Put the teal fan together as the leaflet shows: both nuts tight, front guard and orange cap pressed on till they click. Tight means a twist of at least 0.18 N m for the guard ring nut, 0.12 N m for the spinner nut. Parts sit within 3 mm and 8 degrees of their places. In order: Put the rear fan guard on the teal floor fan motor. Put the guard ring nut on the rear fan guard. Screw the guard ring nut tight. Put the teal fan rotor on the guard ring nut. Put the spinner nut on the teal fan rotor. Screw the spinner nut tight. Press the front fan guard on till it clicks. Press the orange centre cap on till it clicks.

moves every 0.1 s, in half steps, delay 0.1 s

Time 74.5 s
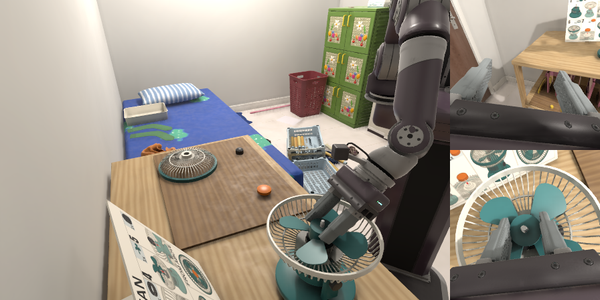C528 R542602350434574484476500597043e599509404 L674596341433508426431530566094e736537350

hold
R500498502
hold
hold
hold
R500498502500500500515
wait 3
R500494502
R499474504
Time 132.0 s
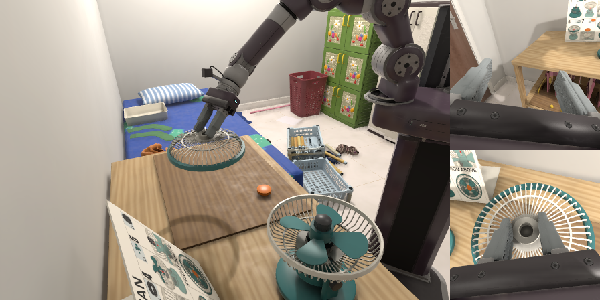C528 R482581422450567445426499567039e564497453 L673595341433508426431530566094e736537350

R567476409500476500500
R569480409500476500500
R570484412500476500500
R574486413498476500500
R576486415498476500500
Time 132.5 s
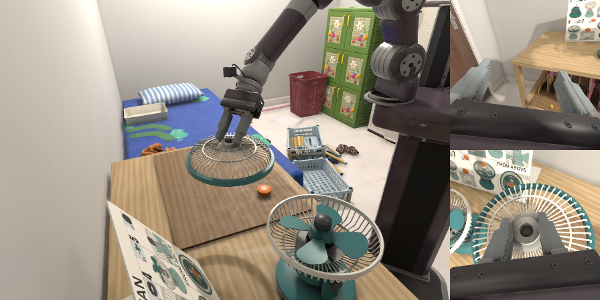C528 R500576397462567436413499550039e572490444 L673596341433508426431530566094e736537350

R575490417498476500500
R577492417500476500500
R579494418500476500500
R581496418498476500500
R580500420498476500500
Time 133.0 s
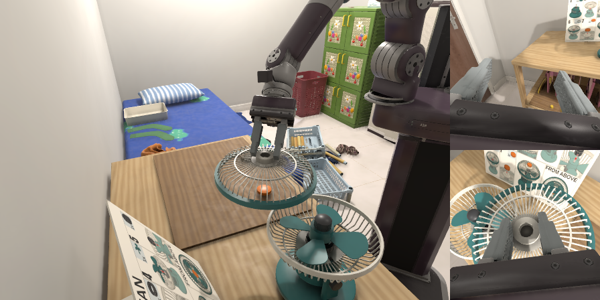C528 R521574375476567430405498531039e580487436 L673596341433508426431530566094e736537350

R571504424498476500500
R564512429499478498500
R557518431500480500500
R551522434500482500500
R544524445498484500500
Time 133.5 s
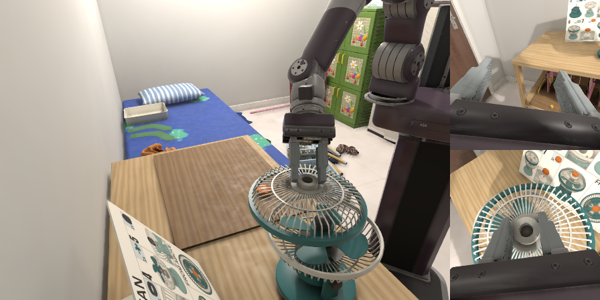C528 R539578355491568427401498511039e584488427 L674596341433508426431530566094e736536350

R535520457498488500500
R520512476498492500500
hold
hold
hold
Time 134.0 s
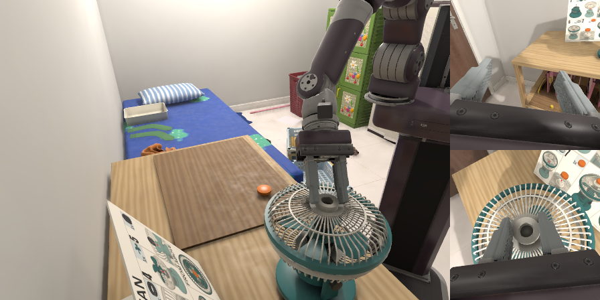C528 R544582347497567426400499504039e583492421 L674596341433508426431530566094e736536350

hold
R501502502
R501508504500500502500
R501510504
R501510504
R501512504
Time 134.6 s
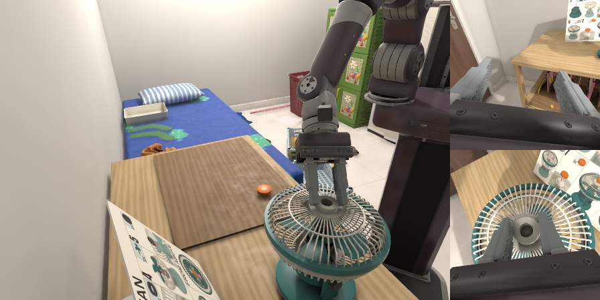C528 R544584347496567426400498504039e583493421 L674596341433508426431530566094e736536350

R501514504
R501516502
R501516502
R501518502
R501522502
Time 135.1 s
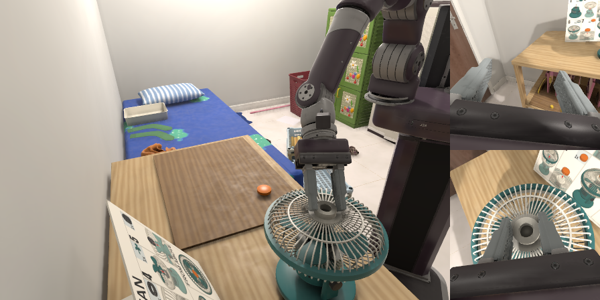C528 R544587348496566425400499504039e581496420 L674595341433508426431530566094e736536350

hold
Re505510497
R502514500
R502508500
R502500500504500499500
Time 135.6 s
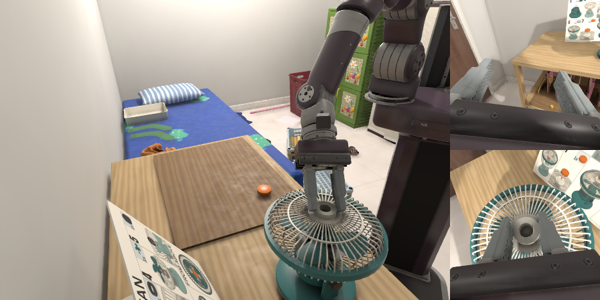C528 R544588348496566425400498504039e582497420 L674596341433508426431530566094e736537350

R502492500
R502490500
hold
hold
R503496503500500500500
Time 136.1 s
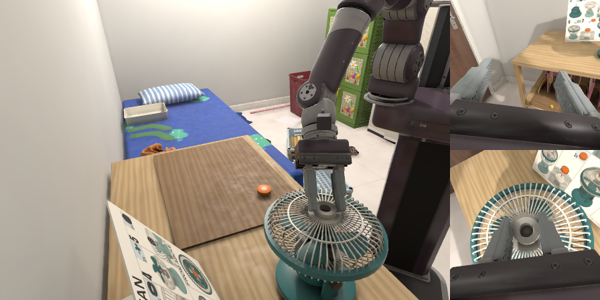C528 R544588348496568427400498504039e582496420 L673596341433508426431530566094e736536350

hold
hold
hold
R501498502
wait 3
R501498502500500500521
hold
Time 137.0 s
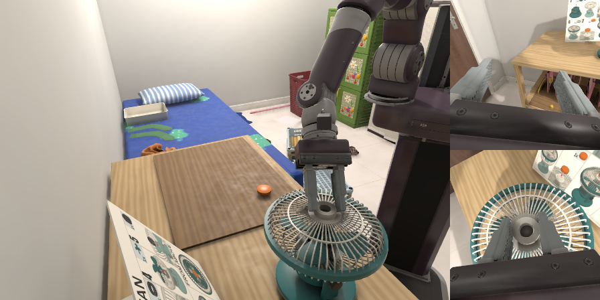C528 R544588348496568427400498504039e582496420 L673596341433508426431530566094e736536350

hold
hold
R501492504500500500506
R496466507498500500500
R487446520499504498500
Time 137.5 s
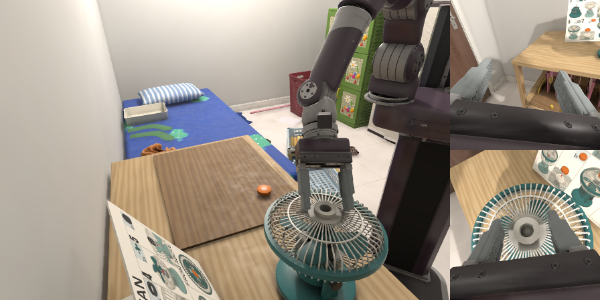C528 R544585348496568426400498504066e583494421 L673596341433508426431530566094e736537350

R467458552499510494500
R448482580498516491500
R445500596498520491500
R451512604497522493500
R463518606499522494500
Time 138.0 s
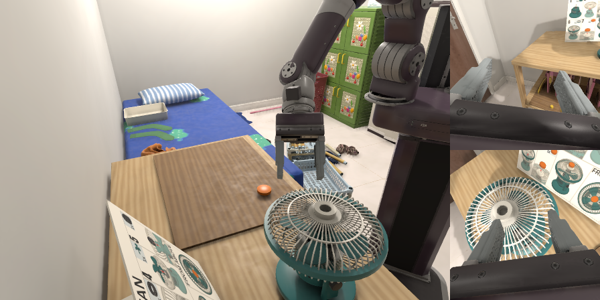C528 R533580366490567426402504517066e581489429 L673596341433508426431530566094e736537350

R474524609499524496500
R484530609499526496500
R491534609500526498500
R497540608502526499500
R502546605502528499500
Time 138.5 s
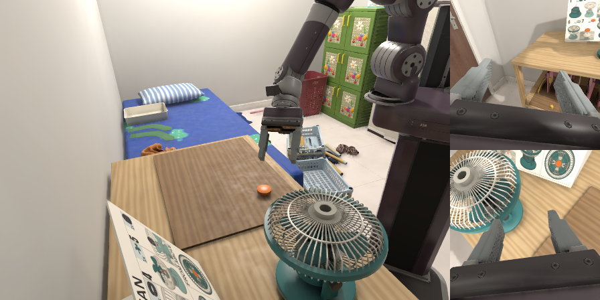C528 R528588398474566430409508541066e580491445 L674596341433508426431530566094e736536350

R509552603504530499500
R512558599506530499500
R514566596508530500500
R514572590510530500500
R516580580513530499500
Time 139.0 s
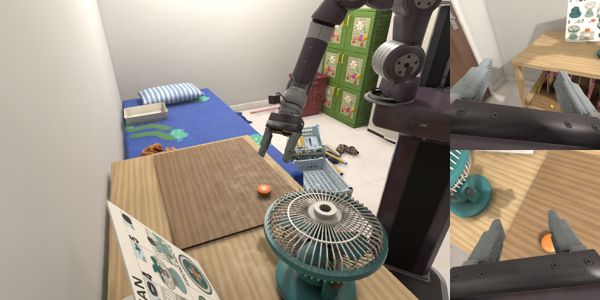C528 R531604424457569442423505564066e581500455 L674595341433508426431530566094e736536350

R515582567513528499500
R511566548511522498500e489542514
R507546530509514498500
R505524515
hold
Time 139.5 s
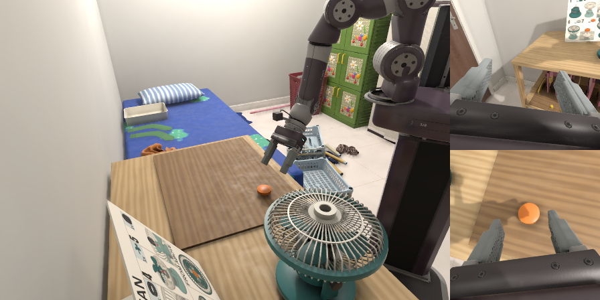C528 R533619435449574455435501576066e579509458 L674595341433508426431530566094e736536350

R502500500502502500500
hold
hold
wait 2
R500500502
R498500501
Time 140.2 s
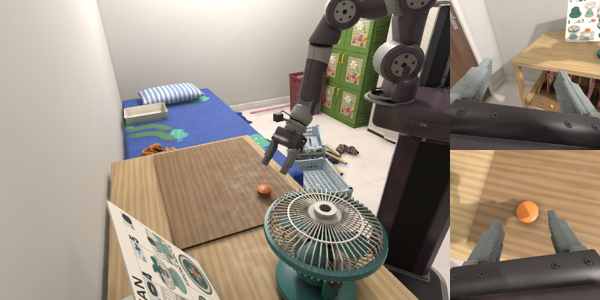C528 R533620435449574456435500576066e579509458 L674595341433508426431530566094e736536350

hold
hold
R499502498
R486516489
R471530477
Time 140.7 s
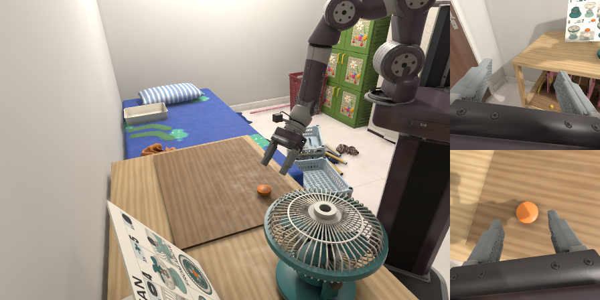C528 R532620435449574456435500576066e579510458 L674595341433508426431530566094e736536350

R462544470e456540479
R462552470500502500500
R474552479
R488542491
R499522498
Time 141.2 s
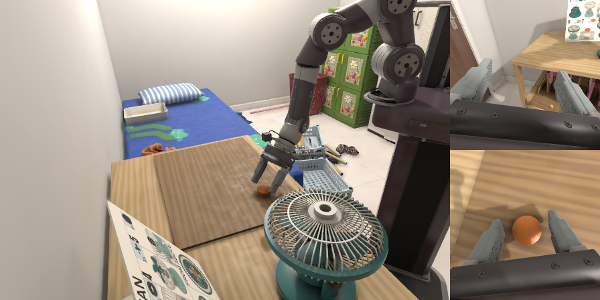C528 R524634428449574456435501576066e569523453 L673595341433508426431530566094e736536350

hold
hold
hold
R500500502
R500500502500500500460
R500498500500500500460
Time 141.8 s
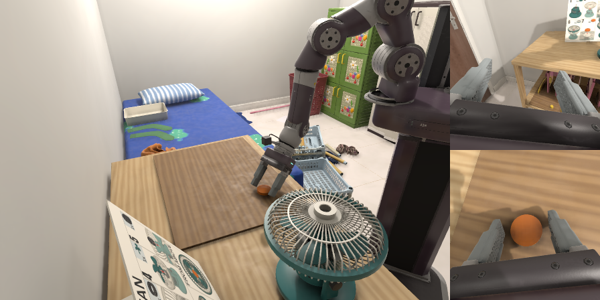C528 R524635428449574457436500577066e569524453 L674595341433508426431530566094e736536350

R500498500500500500460
hold
R502500500500500500460
R502500500500500500490
R502500500500500500490
R500500500500500500490
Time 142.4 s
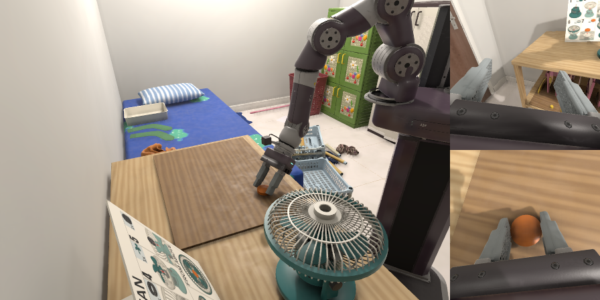C528 R524635428449574457436500577044e569524453 L674595341433508426431530566094e736536350

hold
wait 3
R500474498500498500500
R501446494500496500500
R504420484500486500500
R505404470498476500500
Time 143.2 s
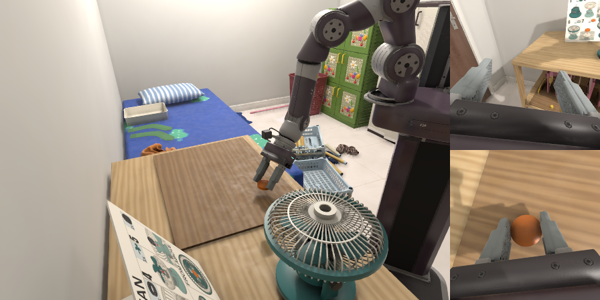C528 R524625426450574455432500574044e571515452 L673595341433508426431530566094e736537350

R508400457499472498500
R511402445499470498500
R512408433498470500500
R514414423498470500500
R518424416498468500500
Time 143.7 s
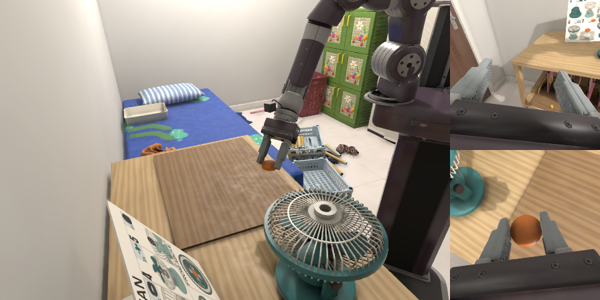C528 R527600411464574444416500554044e578494447 L674596341433508426431530566094e736537350

R521430410498468500500
R526438406498470500500
R529448402498470500500
R534458399498470500500
R536466398498470500500
